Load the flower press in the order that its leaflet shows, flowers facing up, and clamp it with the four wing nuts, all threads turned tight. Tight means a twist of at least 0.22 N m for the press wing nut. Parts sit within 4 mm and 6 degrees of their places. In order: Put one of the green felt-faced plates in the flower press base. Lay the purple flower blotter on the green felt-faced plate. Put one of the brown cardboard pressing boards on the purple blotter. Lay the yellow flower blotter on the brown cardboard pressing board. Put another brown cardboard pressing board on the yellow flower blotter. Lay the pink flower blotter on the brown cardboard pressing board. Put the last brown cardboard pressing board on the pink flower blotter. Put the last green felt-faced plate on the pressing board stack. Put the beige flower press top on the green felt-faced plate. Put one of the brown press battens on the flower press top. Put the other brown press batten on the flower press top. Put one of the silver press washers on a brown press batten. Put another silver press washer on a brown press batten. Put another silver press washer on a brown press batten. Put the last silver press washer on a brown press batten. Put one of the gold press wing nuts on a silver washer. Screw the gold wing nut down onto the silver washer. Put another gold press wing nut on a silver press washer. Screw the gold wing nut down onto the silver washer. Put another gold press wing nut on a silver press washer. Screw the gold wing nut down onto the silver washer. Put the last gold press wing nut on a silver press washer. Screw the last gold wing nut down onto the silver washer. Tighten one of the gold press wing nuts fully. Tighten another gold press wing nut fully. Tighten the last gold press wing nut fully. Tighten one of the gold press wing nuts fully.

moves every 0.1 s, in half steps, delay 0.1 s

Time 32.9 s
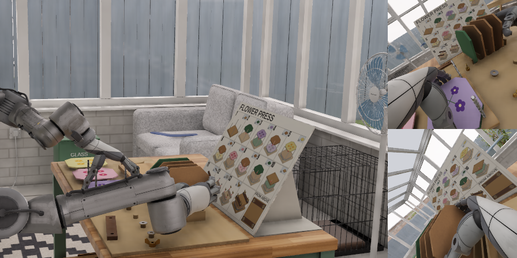C510 R496607628467505594594500533104t506468620i525624628m506621631r489623626e402600554 L446622665507599490407503464104t507525626i525374627m507374627r488374623e354579732

Rt499506504m500498500 Lm500491493
Rt499503500i499492503 Lt500504496r500494495
Rt498498497i499492503m500499500r500498501 Lt500500499
Rt497496497 Lt500498501
Rt497495497m500499500
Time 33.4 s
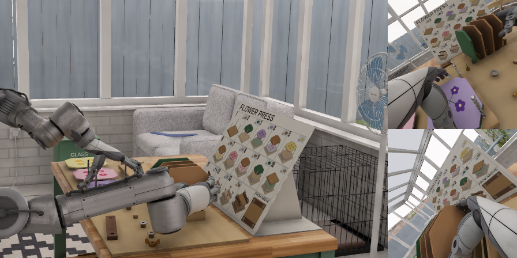C510 R496607628467505594594499533104t507478626i525623629m506620631r489622626e402601554 L446622665508599490407504464104t506536617i525363618m507363618r488363614e354579732

Rt497495497
Rt497495496r500498501
Rt497495496
Rt497495496
Rt497495496i500492503r500497501
Rt497495496
Rt497494497m500498501
R494500500502498502500t497494497 L498490502
R496498498506498504500t497494497 L498470502
R496492498506498504500t497495496 L498442502
R496484498t497495496i499492503 L496418502e549456482
